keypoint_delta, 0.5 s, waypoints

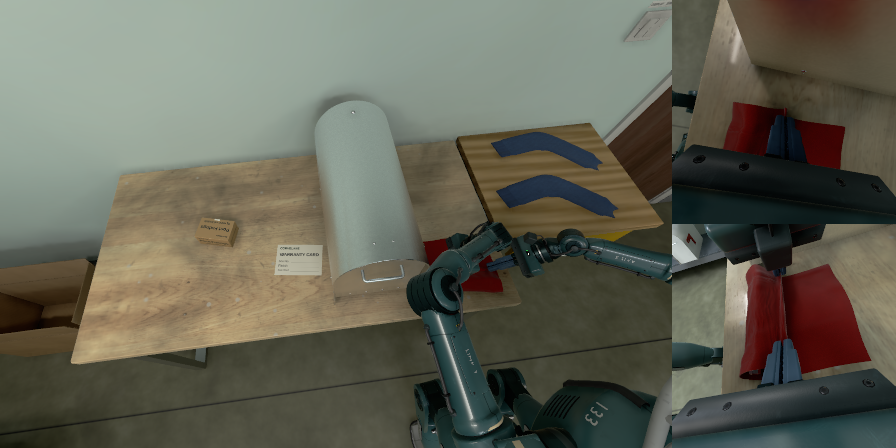R 462 892 346, -74 67 -6, -9 -1 100, 2. L 301 894 346, -45 89 -4, -11 -1 99, 2. Base. Camera 1728, -1 87 49, 100 1 0

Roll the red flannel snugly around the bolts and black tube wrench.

R499507512502501488500500512 L499507512499499512501499488 B500500500
